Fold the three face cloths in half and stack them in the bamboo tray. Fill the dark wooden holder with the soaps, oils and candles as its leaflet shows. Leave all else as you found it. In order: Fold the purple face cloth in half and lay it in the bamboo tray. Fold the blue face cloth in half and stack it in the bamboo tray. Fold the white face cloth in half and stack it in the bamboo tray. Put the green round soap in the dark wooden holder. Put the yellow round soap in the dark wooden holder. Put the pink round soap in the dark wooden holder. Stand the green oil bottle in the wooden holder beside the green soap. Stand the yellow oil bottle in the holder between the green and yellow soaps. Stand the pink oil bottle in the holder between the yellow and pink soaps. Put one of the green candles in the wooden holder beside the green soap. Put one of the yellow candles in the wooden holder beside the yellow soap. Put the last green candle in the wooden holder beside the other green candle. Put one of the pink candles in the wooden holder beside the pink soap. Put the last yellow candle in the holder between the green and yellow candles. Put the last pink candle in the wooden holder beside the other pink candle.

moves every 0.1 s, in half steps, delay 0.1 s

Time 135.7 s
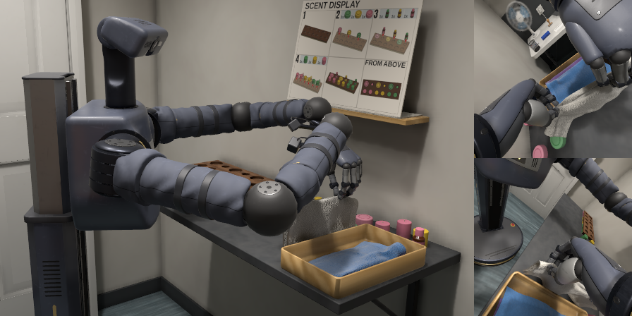C513 R534598546500600500442500581001t516543622i522559625m504559624r488556622l473557609e512572464 L566598569499600500441499581001t516458622i521441626m503444625r487448621l472446609e507563651

R513518480 L515518481
R513518480e493500488 L515516481
R513518480 L515516481
R515516478 L515518481
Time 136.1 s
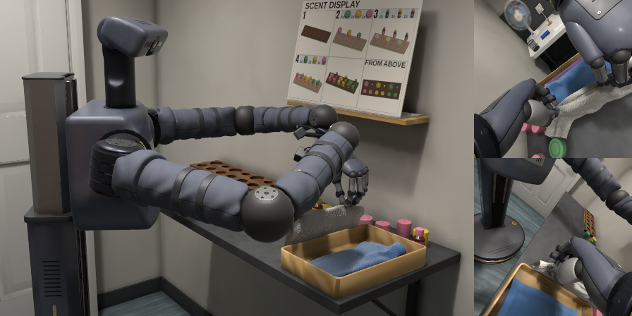C513 R537602542500600500442500581001t516543622i522559625m504559624r488556622l473557609e511573463 L569601565499600500441500581001t516458622i521441626m503444625r487448621l472446609e509565648

R515518478 L515518481
R515518481 L516518480e507504478
R516518480 L516518480e510500475
R515518478 L516518480
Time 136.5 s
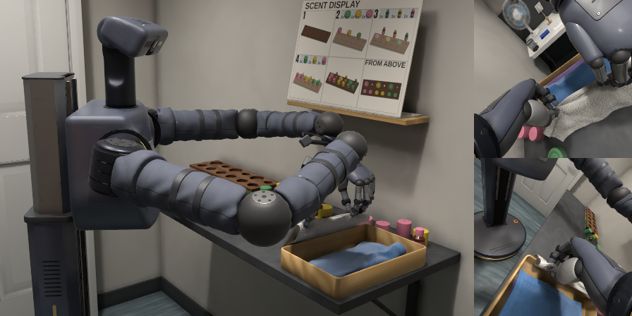C513 R540605537500600500442500581001t516543622i522559625m504559624r488556622l473557609e510574461 L572605560500600500441500581001t516458622i521441626m503444625r487448621l472446609e510566643

R515518478 L516518480
R515516478 L515518478
R513514480 L515516481
R513514480 L515514481
